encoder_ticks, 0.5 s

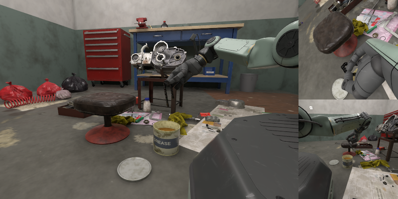R joints -23 13 90 46 -93 19, 425 366 302, -73 45 -51, 68 58 -46, 0, tips 22 45 128, 26 65 130, 8 54 75, -13 52 68. Torso joints 100. Camera -202 313 380, 95 21 -22, 22 -98 0
1792,2192,3070,2571,995,2267,0,22,45,128,26,65,130,8,54,75,-13,52,68,100

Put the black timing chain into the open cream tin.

1778,2187,3077,2570,999,2274,0,23,51,125,27,59,127,8,54,75,-13,52,68,100
